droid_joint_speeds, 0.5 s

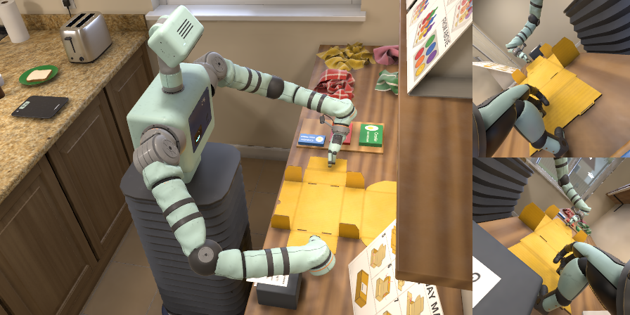R joints 39 48 -38 74 131 -89 -48, 461 -223 26, -12 14 -98, 1 99 14, 30, tips 13 9 91, 13 68 91, 6 37 63. L joints 39 43 -34 66 129 -95 -52, 466 239 2, -12 -13 -98, 1 99 -13, 30, tips 13 -9 91, 13 -67 91, 6 -36 63. Torso joints 314. Base. Camera 590 -1094 1162, -27 72 -64, 96 26 -11

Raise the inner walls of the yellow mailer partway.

[-0.06, -0.02, 0.13, -0.05, 0.26, -0.06, -0.13, 0.67, 0.000, 0.002, -0.001, 0.000, 0.000, 0.000, 0.000, 0.000, 0.000, -0.03, 0.01, 0.12, -0.03, 0.30, -0.11, -0.07, 0.66, 0.000, 0.000, 0.000, 0.000, 0.000, 0.000, 0.000, 0.000, 0.000, 0.000, 0.000, 0.000, 0.000]
